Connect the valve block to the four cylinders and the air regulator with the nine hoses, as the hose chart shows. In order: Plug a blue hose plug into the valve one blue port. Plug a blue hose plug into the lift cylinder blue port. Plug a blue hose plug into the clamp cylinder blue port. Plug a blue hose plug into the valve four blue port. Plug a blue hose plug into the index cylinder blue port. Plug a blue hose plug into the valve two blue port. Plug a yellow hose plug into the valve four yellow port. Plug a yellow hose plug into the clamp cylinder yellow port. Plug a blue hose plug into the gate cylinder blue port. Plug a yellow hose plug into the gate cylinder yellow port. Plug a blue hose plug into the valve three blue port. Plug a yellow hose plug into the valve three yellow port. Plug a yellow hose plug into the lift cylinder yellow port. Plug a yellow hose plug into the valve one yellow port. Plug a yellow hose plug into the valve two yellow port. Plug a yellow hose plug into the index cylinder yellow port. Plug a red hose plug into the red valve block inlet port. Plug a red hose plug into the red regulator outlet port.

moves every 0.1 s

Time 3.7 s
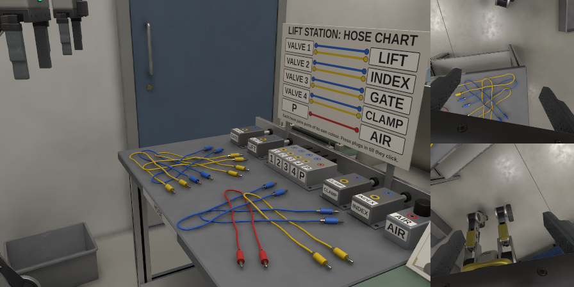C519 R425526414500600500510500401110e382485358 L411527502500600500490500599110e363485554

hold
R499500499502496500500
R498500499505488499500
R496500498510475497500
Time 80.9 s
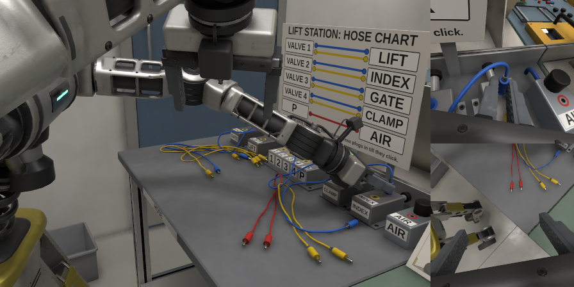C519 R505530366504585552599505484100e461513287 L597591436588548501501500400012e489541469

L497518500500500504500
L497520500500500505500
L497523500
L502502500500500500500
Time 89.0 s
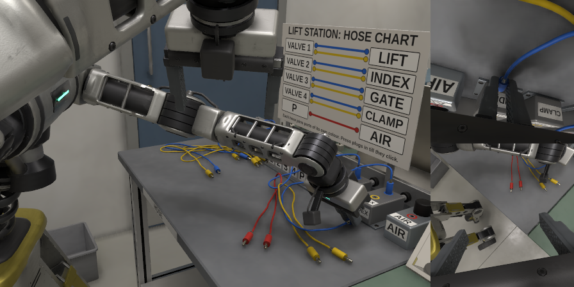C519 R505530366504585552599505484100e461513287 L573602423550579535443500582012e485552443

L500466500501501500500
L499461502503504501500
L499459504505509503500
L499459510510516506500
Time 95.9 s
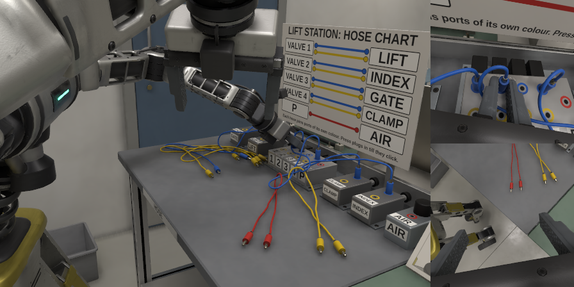C519 R505530366504585552599505484100e461513287 L563592502576561523529500404012e460537521

L500500500500500500509
hold
L497499499
L493497498
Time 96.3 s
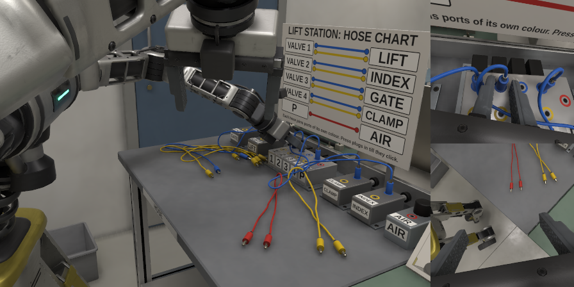C519 R505530366504585552599505484100e461513287 L562591501576561523529500404021e460537521

L486490497
L480481494
L476472493
L475467493499500501500
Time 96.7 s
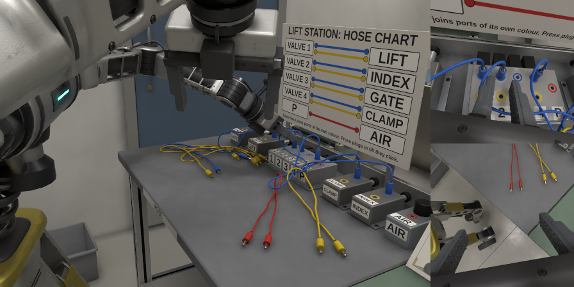C519 R505530366504585552599505484100e461513287 L554582499576561523529500404021e454534525

L479471496495498501500
L485478501489495501500
L487488508479489502500
L485496515467483504500
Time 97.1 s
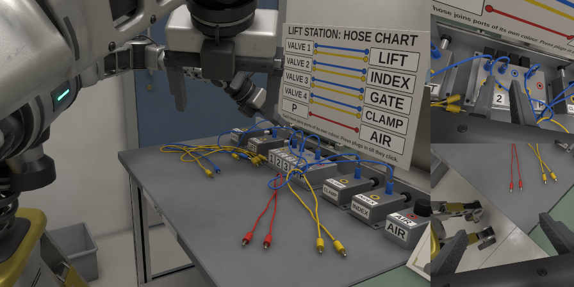C519 R505530366504585552599505484100e461513287 L546574500572568516540479411021e447531529

L483502519460478506500
L481503520457475509500
L480502520457472512500
L479501520459470514500e485498504
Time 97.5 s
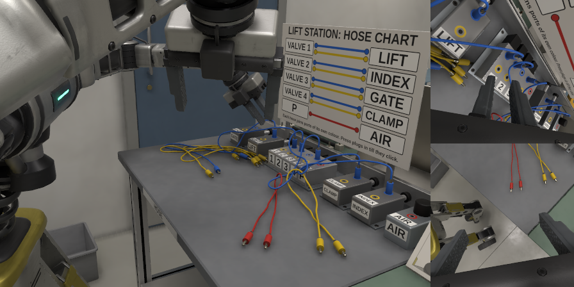C519 R505530366504585552599505484100e461513287 L538575509559581495573444459021e438532533

L479502520462470517500
L479502520463469520500
L479502520465468523500
L479501519469468525500
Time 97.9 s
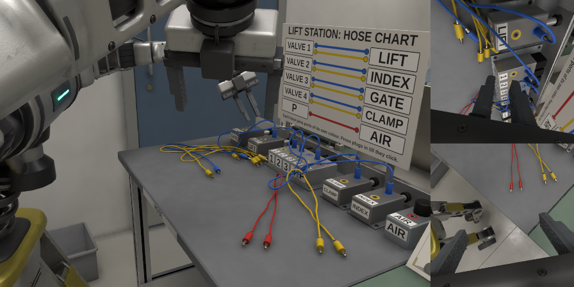C519 R505530366504585552599505484100e461513287 L529575518540587473591466526021e435532534

L481507516474472524500
L485516513480477520500
L490527509488485514500
L495534505495493507500
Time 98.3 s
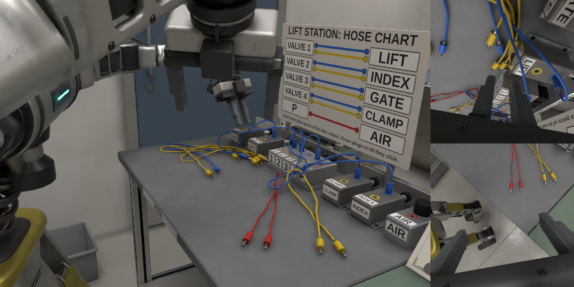C519 R505530366504585552599505484100e461513287 L523583523527587460583500556021e437534533

L499534501
L500528500e502503500
L500517500500500500500
L500506501
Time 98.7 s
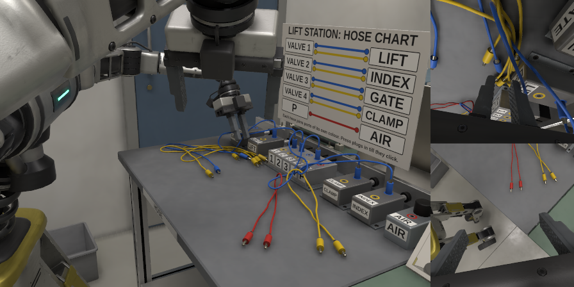C519 R505530366504585552599505484100e461513287 L523593523527587460582501557021e438536533

hold
L500500500
L500500500500500500496
L500494500
L500484500
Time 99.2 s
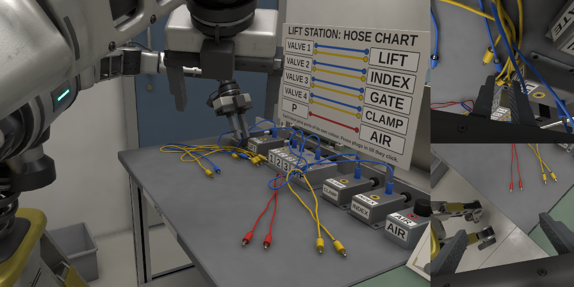C519 R505530366504585552599505484100e461513287 L523592523527587460582501557021e438536533

L502473495501502498500
L505466488502506496500
L511471476504511491500
L517486463507517487500
